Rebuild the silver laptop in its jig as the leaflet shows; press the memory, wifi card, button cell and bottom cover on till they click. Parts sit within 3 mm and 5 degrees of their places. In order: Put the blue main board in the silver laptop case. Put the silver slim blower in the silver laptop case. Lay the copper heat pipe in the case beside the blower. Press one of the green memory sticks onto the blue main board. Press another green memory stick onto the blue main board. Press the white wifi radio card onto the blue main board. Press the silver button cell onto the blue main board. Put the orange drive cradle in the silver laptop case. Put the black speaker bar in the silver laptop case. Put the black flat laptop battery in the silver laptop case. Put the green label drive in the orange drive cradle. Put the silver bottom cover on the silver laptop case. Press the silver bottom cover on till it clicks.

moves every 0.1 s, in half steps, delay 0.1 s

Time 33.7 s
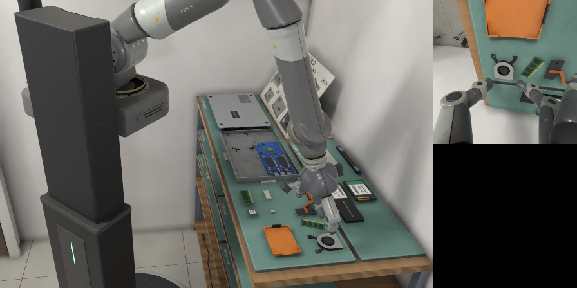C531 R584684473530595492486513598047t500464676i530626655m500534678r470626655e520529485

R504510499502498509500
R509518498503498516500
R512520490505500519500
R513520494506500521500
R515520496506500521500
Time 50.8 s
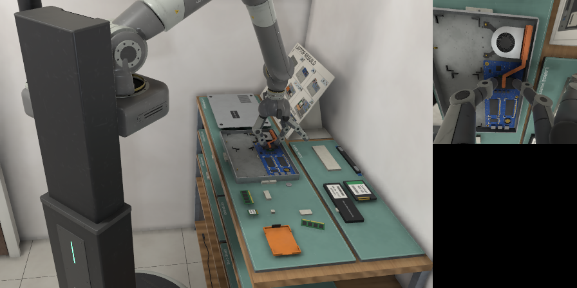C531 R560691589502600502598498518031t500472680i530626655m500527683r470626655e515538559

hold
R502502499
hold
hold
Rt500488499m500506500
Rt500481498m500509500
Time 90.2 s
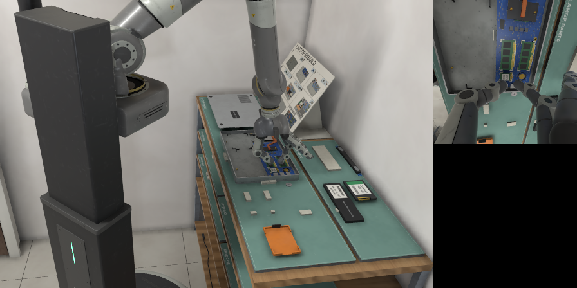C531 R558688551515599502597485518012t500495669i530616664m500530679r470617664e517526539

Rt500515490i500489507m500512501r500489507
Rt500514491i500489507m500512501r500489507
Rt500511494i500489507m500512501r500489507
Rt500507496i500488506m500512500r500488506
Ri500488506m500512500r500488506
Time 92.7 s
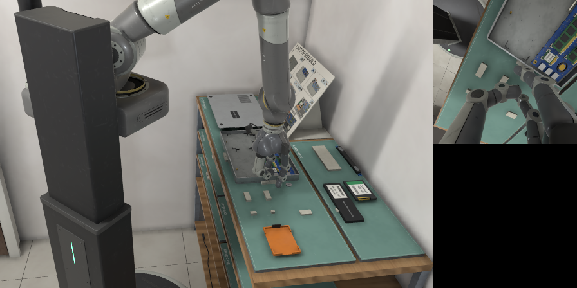C531 R550689525500600501577500563044t500518652i530525687m500585678r470525686e522526506

Rt500500498i500488497r500488497
Rt500499498i500488496r500488496
Ri500490497r500488496
Rt500499498i500493497r500491496
Rt500500498i500495498r500493497
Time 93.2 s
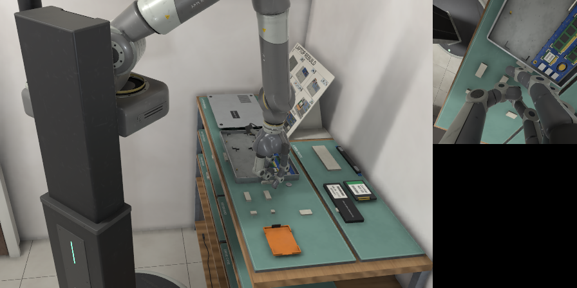C531 R550689525500600501577500563045t500517649i530508682m500585678r470508681e522526506

Rt500501497i500496498r500495497
Rt500502497i500497498r500496497
Rt500502497i500497498r500496498
Rt500502496i500498498r500497497
Rt500501498i500498498r500497498
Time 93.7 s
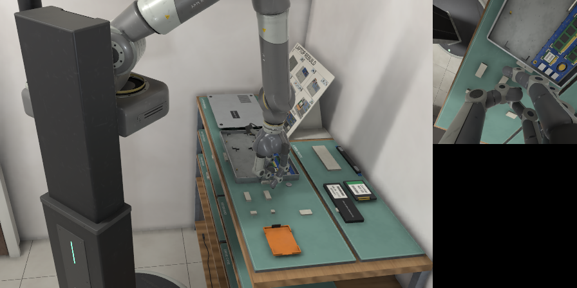C531 R550689525500600501577500563043t500519646i530503679m500585678r470501677e522526506

Ri500498497r500497497
Ri500497498r500497498
Rt500500497i500497497r500497497
Rt500499498i500497497r500497497
Ri500497497
Rt500500498i500497497r500498497
Ri500497497r500498497
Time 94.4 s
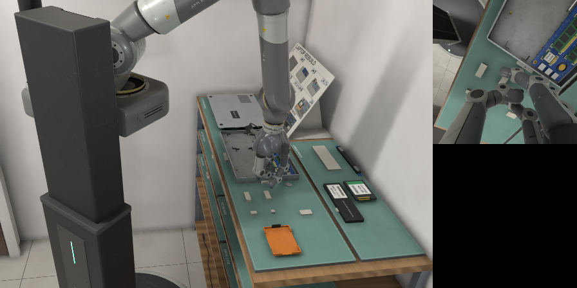C531 R550689525500600501577500563043t500519642i530496673m500585678r470494671e522526506

Rt500501499i500497497r500498497
R500510500t500500501i500497497r500498497
R498526501499498498500i500497497r500498497
R498534501t500500502i500498497r500498497
R497534500t500500502i500498497r500498497
R499528498i500498497r500498497
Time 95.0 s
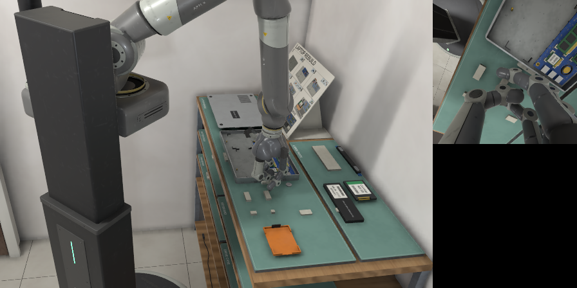C531 R549694525500600500577500564042t500519642i530492668m500585678r470490666e525530509

R499520498t500500499i500498497r500498497
R501512502i500498497r500498497
Ri500498497r500498497
R506500498498500501500t500500498i500498497r500498497
R515500493t500500499i500498497r500498497e504506479
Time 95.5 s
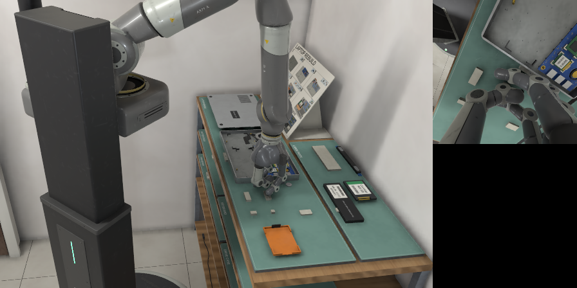C531 R549698525501600500577499564042t500520641i530489663m500585678r470488661e527534512

R522500492i500498497m500500499r500498497e504508473
R525500493t500500501i500498497m500500499r500498497e504508476
R525500493i500498497m500501499r500498497
R522500492t500500502i500498497m500501499r500499497
R521500491t500500503i500498497r500499497
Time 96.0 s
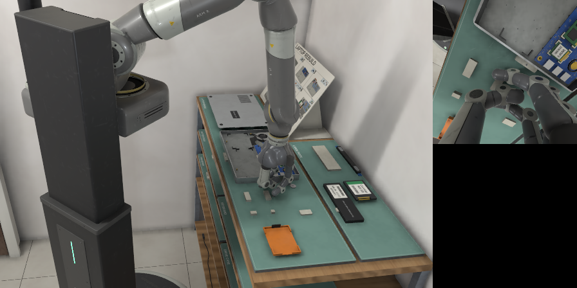C531 R555698523500600500577500564042t500520641i530486659m500585678r470485657e528536506

R519496495i500499497m500500501r500499497
R513486497t500500503i500499497m500499501r500499497
R502472499t500500503i500499497m500499501r500499497
R496460501t500499504i500499497r500499497
R497454503t500499504i500499496r500499496
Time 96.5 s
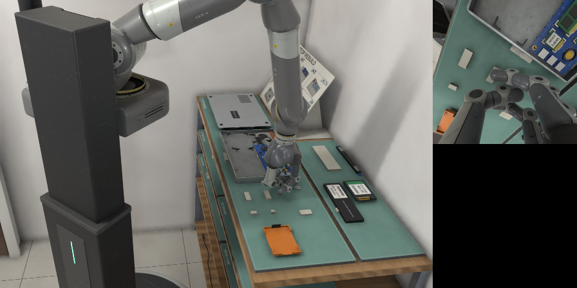C531 R559695522500600500577500564042t500520646i530484654m500585678r470483652e527534502

R500466500t500499505
R500486500t500499504i500499496r500499497
Ri500499497
hold
Rt500499501
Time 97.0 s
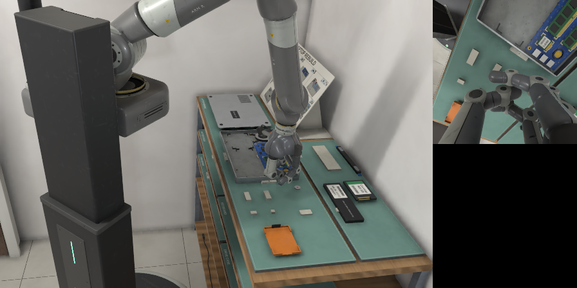C531 R558688522500600500577500564043t500518653i530482649m500585678r470481647e524529501

Rt500494507i500506507r500506508
Rt500470523i500534527m500502500r500530527
Rt500434531i500586534m500504500r500595533
Rt500408520i500627506m500505500r500623510
Rt500416504r500602490
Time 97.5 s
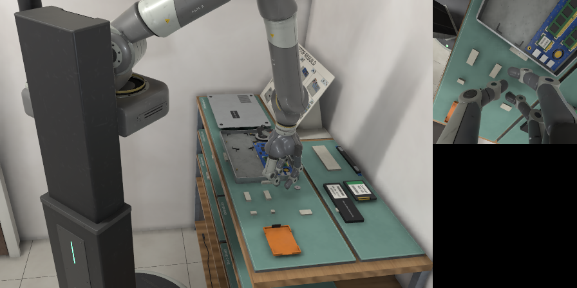C531 R558688522500600500577500564083t500482680i530534682m500588678r470536683e524529501

Rt500442493i500558479r500561475
Ri500519488r500525483
Rt500485495i500513490r500514489
Rt500494497i500510492m500499500
R509488505501500494500t500506498m500490500
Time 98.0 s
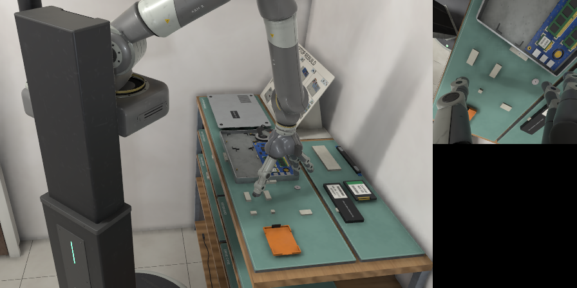C531 R558688522500600500577500564152t500410677i530621660m500590678r470622659e524529500

R525470516503500487500t500510499m500488500
R540462527504500479500t500510499m500489500
R550466534504500473500t500509499m500489499
R550488534506500472500t500508500m500489500
R541516529507500477500t500507500m500489500
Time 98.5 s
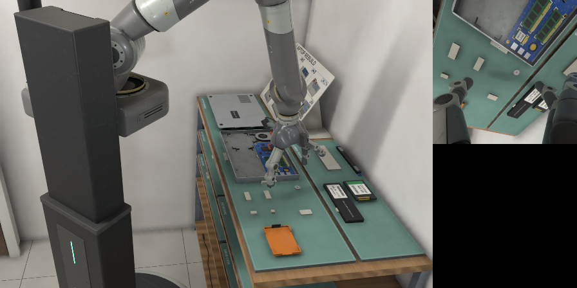C531 R569681528517599503576485564128t500422676i530623659m500573678r470625657e520523508

R533536522506500479500t500507500m500488500
R529540517506500482500t500507500m500488500
R524536514506498485500t500507500m500488500
R515524506502498490500t500508500m500488500
Rt500509500m500488499
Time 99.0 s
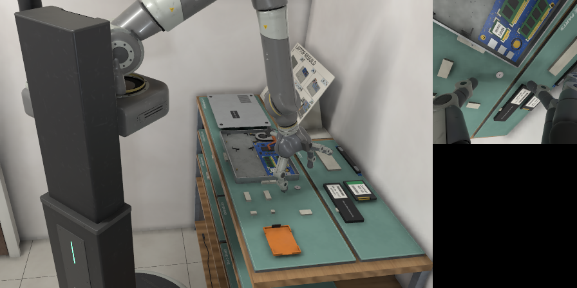C531 R577690534532594509572470563101t500431676i530623659m500556678r470625657e523530530

R500502500t500509499m500488493
R498500501t500510500m500488488
Rt500510500m500487484
Rt500510500m500489488
Rt500509499m500490494
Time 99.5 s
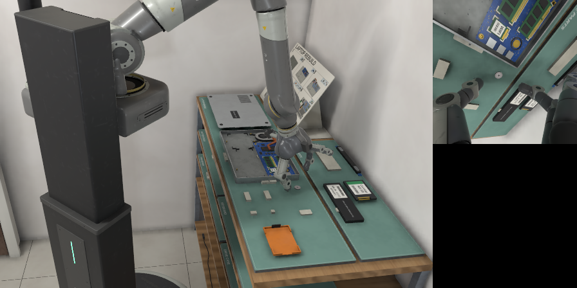C531 R577690534533594509571469563068t500444676i530623659m500535664r470625657e523532533

Rt500511492m500491498
Rt500512487m500494499
Rt500512484m500495500
Rt500512488m500496500
Rt500509493
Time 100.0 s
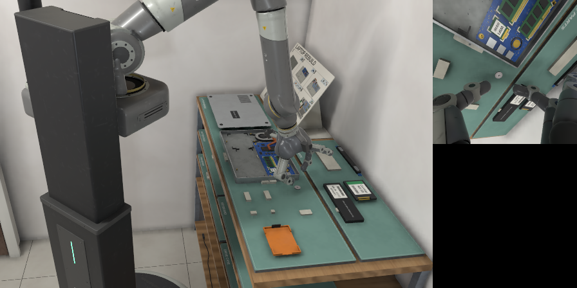C531 R577690534533594509571469563039t500462662i530623659m500525660r470625657e523532533

Rt500507498
Rt500505500
Rt500505501
Rt500503500m500499499
Rt500505498i500500499m500494497r500497503
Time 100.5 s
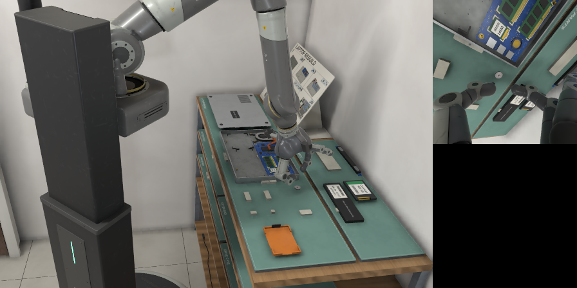C531 R577690534533594509571469563027t500472658i530623659m500522660r470625657e523532533

Rt500504500i500502498m500499500r500501500
Rt500503499i500501499m500495499r500498502
Rt500507497i500499500m500491496r500496504
Rt500500501i500505496m500503501r500501499
Ri500505496r500502498
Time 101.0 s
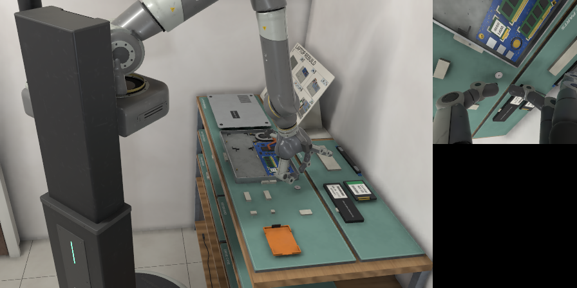C531 R577690534533594509571469563014t500478656i530618663m500515657r470622660e523532533

Rt500498502i500505496
Ri500504496
hold
hold
R498510501498500507500i500504496
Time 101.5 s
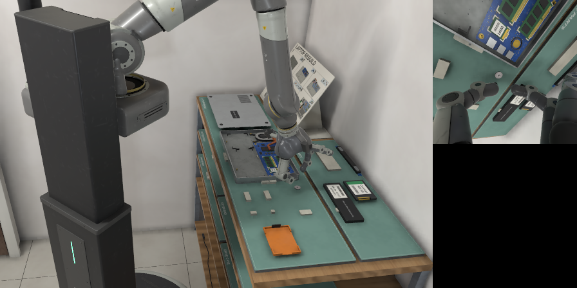C531 R577690534533594509571469563023t500476658i530621660m500522660r470624657e523532533

R500516500497500515500i500503497
R505518496497502518500
R506518495497502518500
R504520499498500520500i500503497
R504520499498500520500
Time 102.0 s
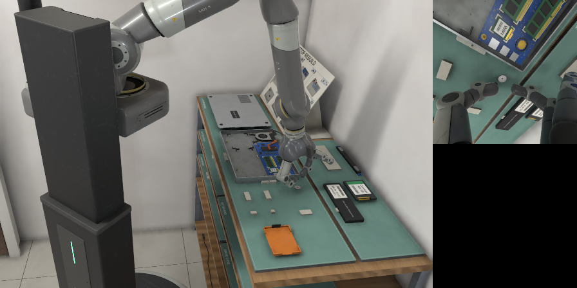C531 R577695534519598505575482563023t500476658i530620661m500522660r470624657e528535517

R503522497498500520500i500503497
R503526500498500520500i500503497
R501526502i500503497
R500524500500500503500i500507494
R497514500
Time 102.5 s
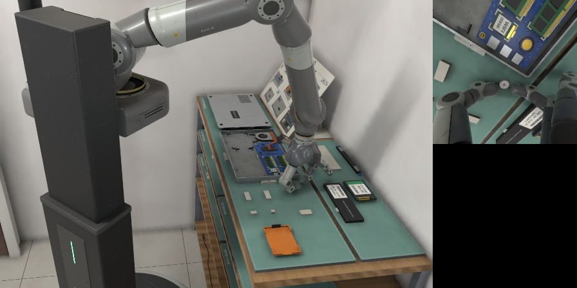C531 R578702533505600503577494563023t500476658i530617663m500522660r470624657e533547502

R498504501500500500500
R500502500i500503497
hold
Rt500503500m500496500
Rt500504500m500495500
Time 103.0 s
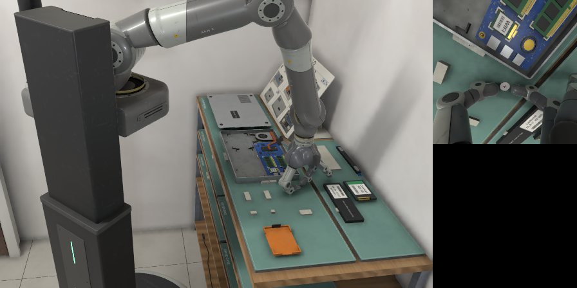C531 R578702533504600503577495563022t500476657i530624657m500522660r470624657e534548503

hold
Rt500504500m500495500
Rm500495500
Rt500503500m500495500
Rt500499500m500499499
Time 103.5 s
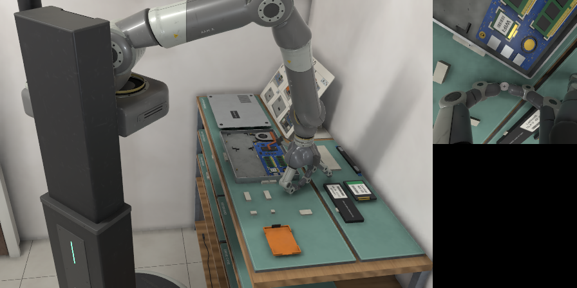C531 R578702533505600503577495563013t500480658i530625657m500516660r470624657e534548503

Rt500501499i500496503m500496498r500497503
Ri500493506m500496497r500493506
Rt500503499i500493506m500495498r500493506
Ri500492506r500492506
Ri500492506r500492506
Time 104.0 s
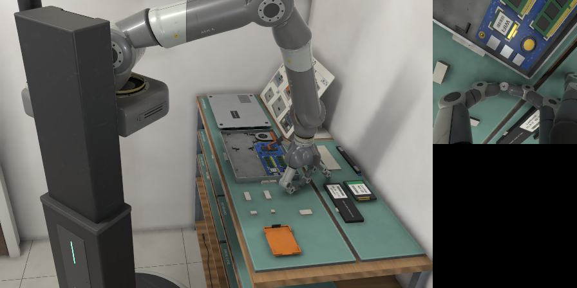C531 R578703533505600503577494563012t500480657i530618662m500515660r470618662e534548503

Ri500492506r500492506
R500498500i500492505m500495497r500492505
R500486500i500492505r500494504
R500470500
R498448501500502500500i500493504r500495503
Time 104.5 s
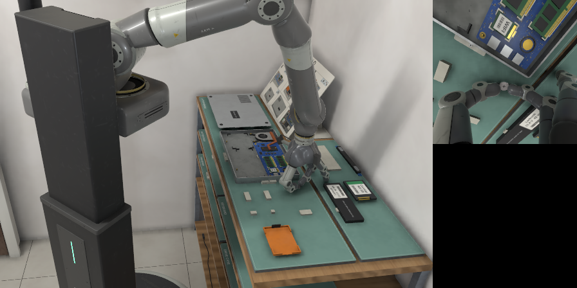C531 R578700533505600503577494564012t500480658i530606670m500515660r470608670e534547502

R498438501502506499500
R497450505503516495500
R495470509507528492500
R494486512508532491500m500495498r500498501
R496494511508532488500
